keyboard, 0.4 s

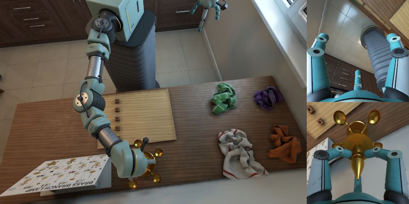R -78 718 10, 2 100 1, 59 0 -81, 33, tips 0 -24 132, 21 13 132, -21 12 133. L 265 584 752, 0 100 0, -34 0 -94, 142, tips 0 82 147, 71 -41 147, -71 -41 147. Base. Camera 1010, -2 92 39, 100 2 0

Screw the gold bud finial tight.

R> d1 w1 q47 x1
